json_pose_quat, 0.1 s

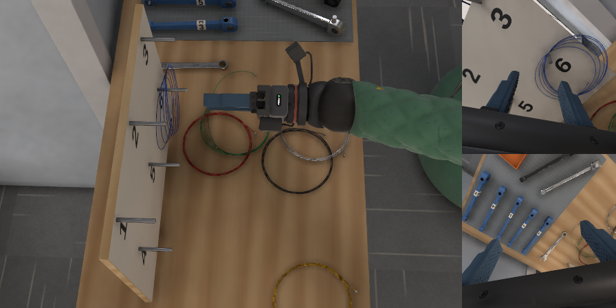R 565 -571 274, 0 0 -100, 0 100 0, 110. L 847 -383 168, 66 -75 0, -30 -27 -91, 55. Camera 1129 -10 996, -26 -32 -91, -69 72 -5
{"right": {"position": [0.565, -0.571, 0.274], "rotation": [0.001, 0.000, -1.000, -0.001], "gripper": 0.110}, "left": {"position": [0.847, -0.383, 0.168], "rotation": [0.106, -0.379, 0.596, -0.700], "gripper": 0.055}}

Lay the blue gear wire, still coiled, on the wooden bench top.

{"left": {"position": [0.859, -0.398, 0.167], "gripper": 0.034}}
